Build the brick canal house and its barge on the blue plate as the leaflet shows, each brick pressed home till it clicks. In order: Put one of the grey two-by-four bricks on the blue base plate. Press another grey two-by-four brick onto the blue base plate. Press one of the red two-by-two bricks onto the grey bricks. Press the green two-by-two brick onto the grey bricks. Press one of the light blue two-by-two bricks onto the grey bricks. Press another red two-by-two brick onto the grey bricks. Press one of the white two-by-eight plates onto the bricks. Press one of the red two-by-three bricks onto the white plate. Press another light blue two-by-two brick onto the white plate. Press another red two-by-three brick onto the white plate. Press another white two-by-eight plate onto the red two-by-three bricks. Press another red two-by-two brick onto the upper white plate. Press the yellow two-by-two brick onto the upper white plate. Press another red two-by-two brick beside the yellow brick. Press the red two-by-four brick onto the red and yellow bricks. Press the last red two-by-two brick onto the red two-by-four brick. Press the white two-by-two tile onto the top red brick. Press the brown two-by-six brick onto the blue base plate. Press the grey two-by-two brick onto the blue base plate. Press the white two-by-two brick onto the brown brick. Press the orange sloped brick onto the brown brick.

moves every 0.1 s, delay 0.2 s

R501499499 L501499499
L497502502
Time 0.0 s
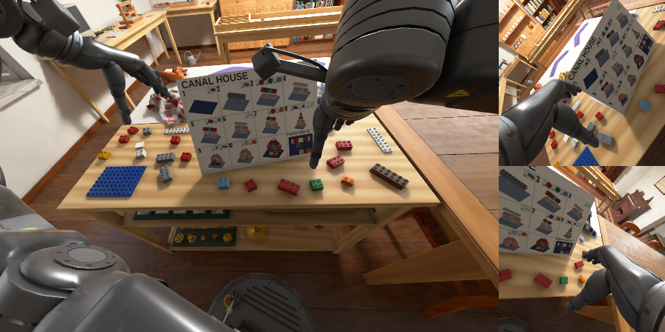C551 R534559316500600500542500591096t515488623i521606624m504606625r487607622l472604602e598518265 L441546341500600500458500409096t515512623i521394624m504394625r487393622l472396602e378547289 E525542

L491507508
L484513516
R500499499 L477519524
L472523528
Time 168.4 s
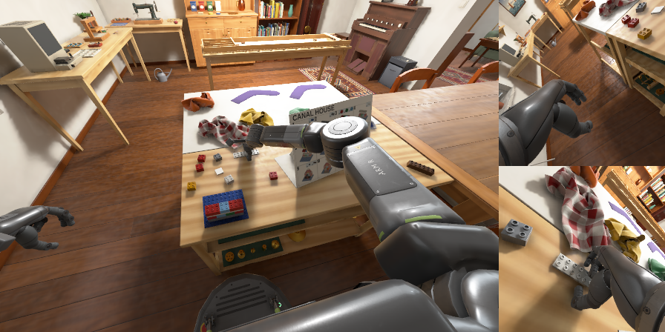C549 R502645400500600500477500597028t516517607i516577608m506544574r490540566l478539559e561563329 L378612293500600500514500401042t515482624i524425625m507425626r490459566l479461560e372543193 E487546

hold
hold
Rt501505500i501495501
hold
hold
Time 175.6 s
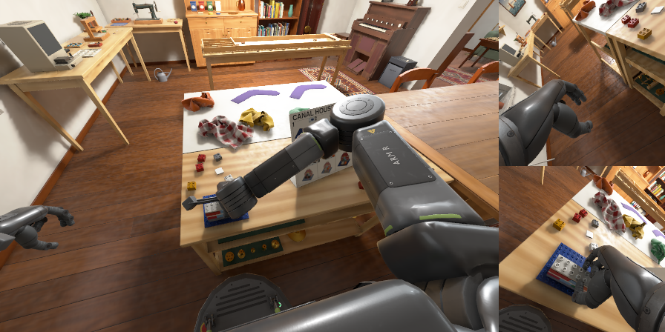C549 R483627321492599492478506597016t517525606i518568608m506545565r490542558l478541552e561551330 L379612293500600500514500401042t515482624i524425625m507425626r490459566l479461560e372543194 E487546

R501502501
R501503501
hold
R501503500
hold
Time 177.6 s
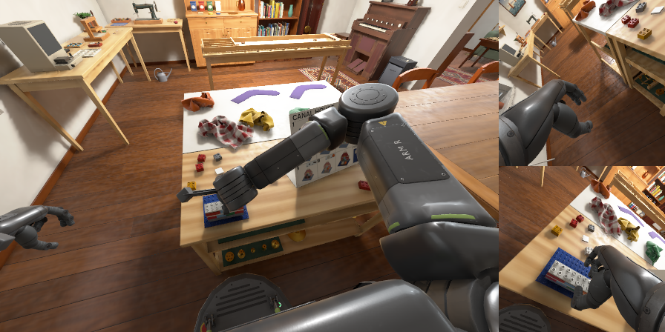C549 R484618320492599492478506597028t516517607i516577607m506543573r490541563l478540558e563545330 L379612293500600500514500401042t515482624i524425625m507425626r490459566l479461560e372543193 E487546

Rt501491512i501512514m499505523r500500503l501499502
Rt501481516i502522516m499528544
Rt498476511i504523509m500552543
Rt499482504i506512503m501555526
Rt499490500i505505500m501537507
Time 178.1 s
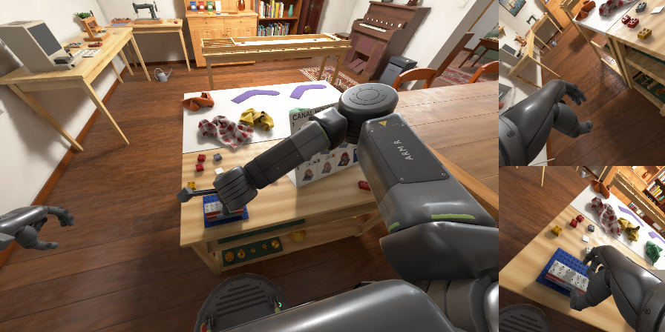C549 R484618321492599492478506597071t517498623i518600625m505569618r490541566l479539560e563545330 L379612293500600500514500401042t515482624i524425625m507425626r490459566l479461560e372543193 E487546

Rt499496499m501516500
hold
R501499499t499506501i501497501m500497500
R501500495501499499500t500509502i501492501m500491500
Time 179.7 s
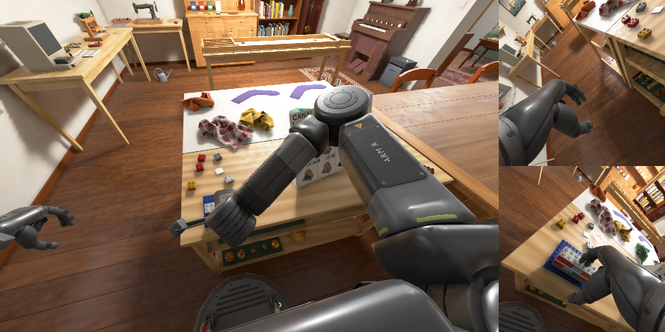C549 R485620310500600501477499597073t515501625i524591626m506589624r490540566l479539560e551547330 L379612293500600500514500401042t515482624i524425625m507425626r490459566l479461560e372543194 E487546

R502519500493500498500m501506503
R502520500i500504499m501507504
R503521500493500498500i501504499m501508505
R503521499492500498500i501506499m502510505
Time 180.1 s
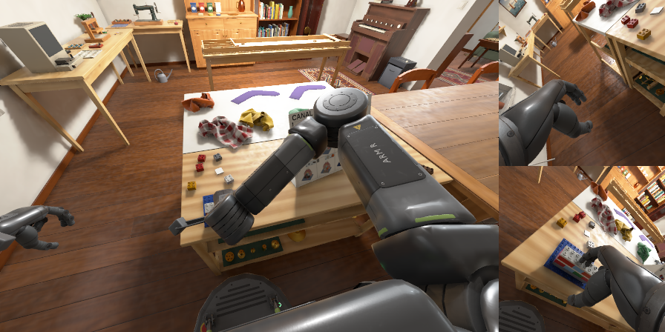C549 R485621311500600500478500597072t515501624i523589626m505588622r490541566l478539560e551548331 L378612293500600500514500401042t515482624i524425625m507425626r490459566l479461560e371543195 E487546

R503519499492500498500m502511506
R500501503500500500500t500502500i501505500m502509507
Rm502510507
Ri500501500
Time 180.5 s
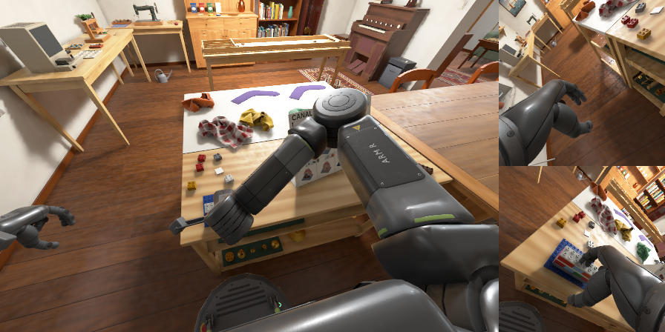C549 R485621311500600501478499598072t515502624i524589625m506587622r490541566l478539560e549547331 L378612293500600500514500401042t515482624i524425625m507425626r490459566l479461560e371544195 E487546

Ri500498500 L501499500
Ri500497500m501504501
R502504500m500502500
R501499501m500501500
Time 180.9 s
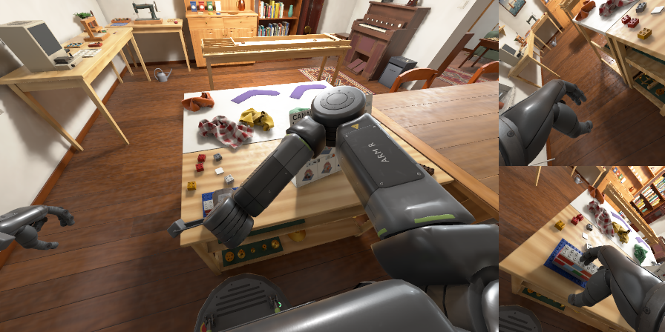C549 R485620311500600503478497597074t515503624i524591625m507594627r490541566l478539560e550547330 L379612293500600500514500401042t515482624i524425625m507425626r490459566l479461560e372543194 E487546

R501496502m500499500
R501496502m499497499 L501499501
Rm499496498
Rm499496498
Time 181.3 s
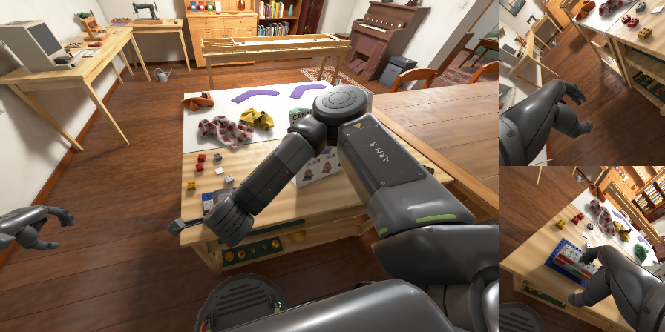C549 R485619310500600501478499597074t515503624i524590625m507594627r490541566l478539560e551546330 L379612293500600500514500401042t515482624i524425625m507425626r490459566l479461560e372543193 E487546

hold
R501499500
hold
R501500500499500500500
R503503499497500500500
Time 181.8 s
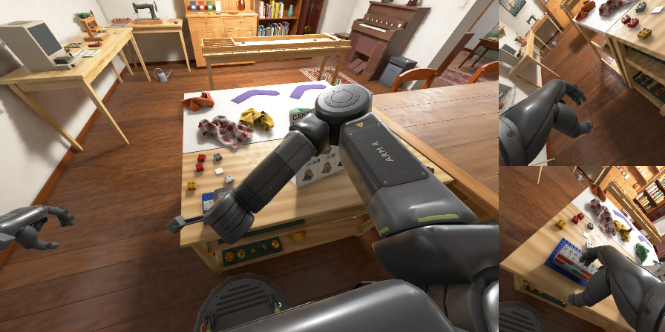C549 R485619310500600500478500597072t515503624i524590625m506590625r490541566l478539560e551546330 L379612293500600500514500401042t515482624i524425625m507425626r490459566l479461560e372543193 E487546

R504505498497500500500
R503506498498500500500
R502504498
R501504500
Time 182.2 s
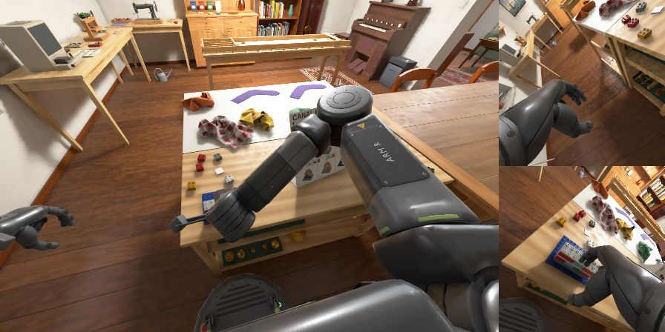C549 R486621310500600497478503597072t515503624i524590625m506590625r490541566l478539560e553547330 L379612293500600500514500401042t515482624i524425625m507425626r490459566l479461560e372543194 E487546

R501504502
R500504502i500498501
R501504500
R502504500
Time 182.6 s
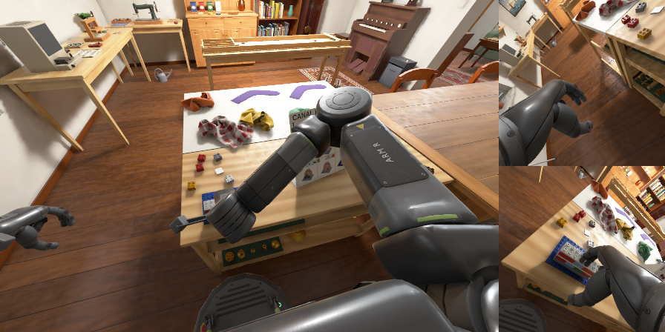C549 R485621310499600498478502597071t515503624i523589625m506590625r490541566l478539560e552547330 L379612293500600500514500401042t515482624i524425625m507425626r490459566l479461560e372543194 E487546

R503504500
hold
R501506500497500498500
R501512500495500498500
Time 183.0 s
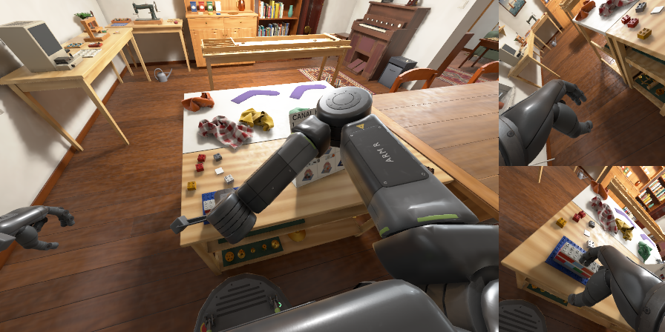C549 R486621310499600498478502597071t515503624i524590625m506590625r490541566l478539560e553547330 L379612293500600500514500401042t515482624i524425625m507425626r490459566l479461560e372543194 E487546

R502518500494500498500
R503522499493499497500i501500501
R503524499492499496500
R503526498491500496500
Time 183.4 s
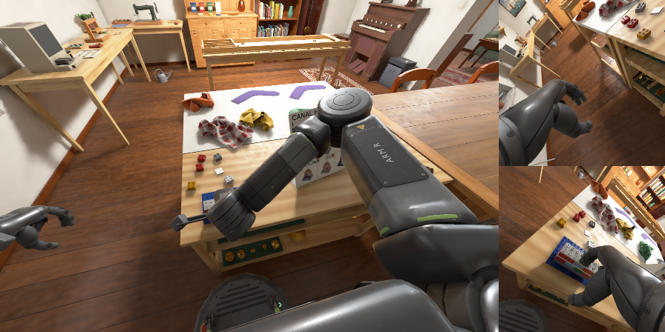C549 R485621311498600498478502597071t515503624i523589625m506589625r490541566l478539560e553548332 L378612293500600500514500401042t515482624i524425625m507425626r490459566l479461560e371543195 E487546

R500501503499500500500t500501500m501501501
Ri502501502
hold
Ri500500499
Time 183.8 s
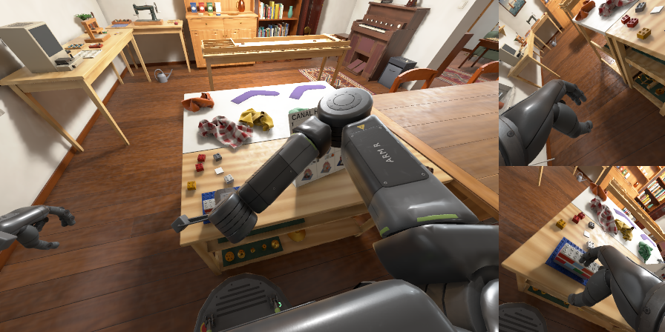C549 R485620311496600500478499597070t515504624i524590626m506589625r490541566l478539560e553547330 L378612293500600500514500401042t515482624i524425625m507425626r490459566l479461560e372543194 E487546

hold
R502501499m500501501
R501500500
hold
